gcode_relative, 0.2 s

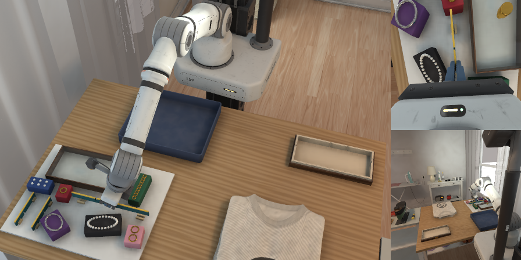R 760 -51 50, 4 -35 -94, -99 -10 0, 3. Base. Camera 1380 475 1248, -61 -25 -75, -38 92 0

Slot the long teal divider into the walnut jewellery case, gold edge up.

G91 G1 X-17.3 Y21.1 Z39.9 A1.0 B2.4 C6.1 S0.4
